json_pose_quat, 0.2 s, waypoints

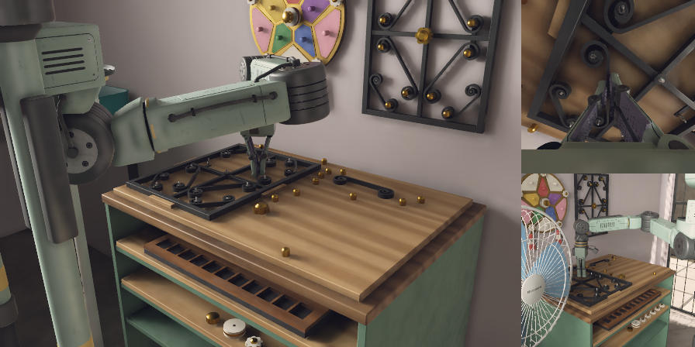R 744 98 38, 0 0 -100, -57 82 0, 4. Base. Camera -136 -697 477, 70 62 -36, 66 -75 -2
{"arm": {"position": [0.744, 0.098, 0.038], "rotation": [0.002, 0.297, -0.955, 0.000], "gripper": 0.004}, "base": [0.000, 0.000, 0.000]}

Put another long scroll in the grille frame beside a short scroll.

{"arm": {"position": [0.743, 0.098, 0.037], "rotation": [0.000, 0.295, -0.956, -0.001], "gripper": 0.014}}
